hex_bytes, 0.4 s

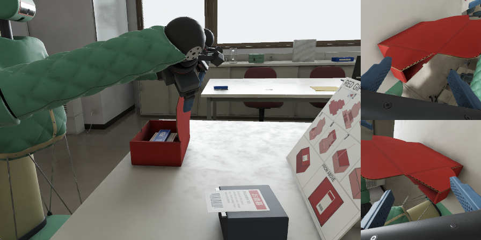R -6 137 752, -7 66 75, 36 71 -60, 94. L 40 136 1092, -28 66 -70, -50 -72 -48, 94. Base. Camera 1142, -1 28 96, 100 3 0

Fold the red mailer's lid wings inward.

7E67B2973782801C231BA7FD85399186C8043E11BB800800800
